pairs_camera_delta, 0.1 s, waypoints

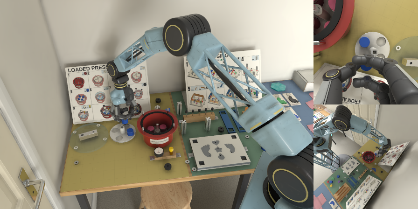R -164 64 1355, 3 83 55, -92 23 -30, 29, tips 0 -26 176, 30 -20 143, 0 27 179, -30 -20 143. Camera 974, -4 -77 -64

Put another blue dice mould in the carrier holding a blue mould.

position x=+2 y=+1 z=+1 rotation rx=+0.1 ry=+0.6 rz=+0.6 grip=-14 thumb thumb_x=+0 thumb_y=+6 thumb_z=-1 index index_x=+0 index_y=+0 index_z=-1 middle middle_x=+0 middle_y=-10 middle_z=-3 ring ring_x=+0 ring_y=+0 ring_z=+0
